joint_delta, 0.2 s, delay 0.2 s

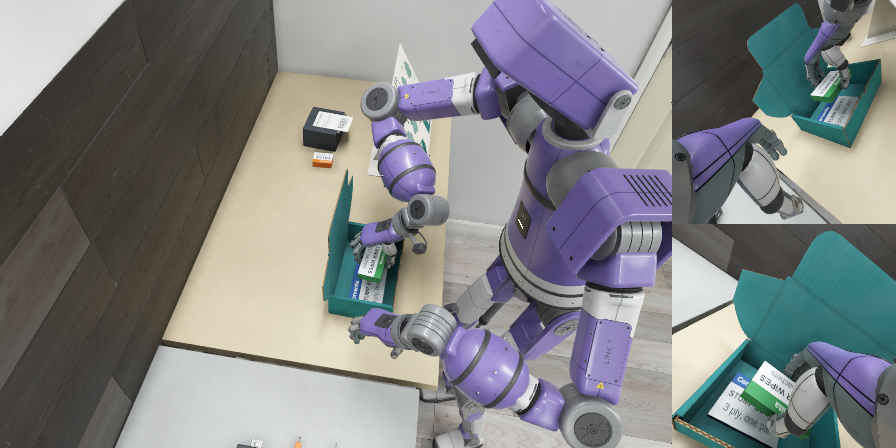R joints 76 35 -108 130 24 -102 125, 327 -95 111, -1 1 -100, 91 -42 -2, 51, tips 16 14 124, 21 81 125, 4 81 125, -13 80 121. L joints 22 43 -26 122 51 -69 -9, 370 134 137, 0 -1 -100, -64 77 -1, 62, tips 15 -8 125, 21 -85 126, 4 -86 125, -13 -86 122. Torso joints 524. Base. Camera 571 646 1147, -13 -64 -76, -98 18 1

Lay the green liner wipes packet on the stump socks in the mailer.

R504481491484489512480485t500512499i500493499m500498500r500499500 L500500500499501501499499t500500500m500500500r500500500 B500500500
